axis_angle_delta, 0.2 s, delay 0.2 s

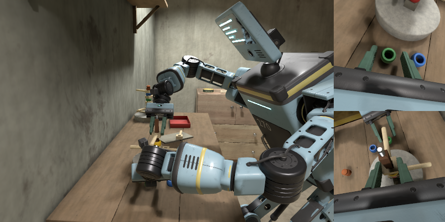R 577 -37 925, 23 70 -68, 95 -31 0, 32. L 624 122 811, -5 -77 -64, -100 6 1, 53. Base. Camera 705 884 1225, -17 -96 -23, -98 18 0

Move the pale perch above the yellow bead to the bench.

right position: -0.2 -0.1 8.1; rotation: 0.96 -0.28 0.10 2.1; gripper: 2.3
left position: 0.8 -0.1 6.0; rotation: 0.63 -0.77 0.13 0.1
base: 0.0 0.0 0.0
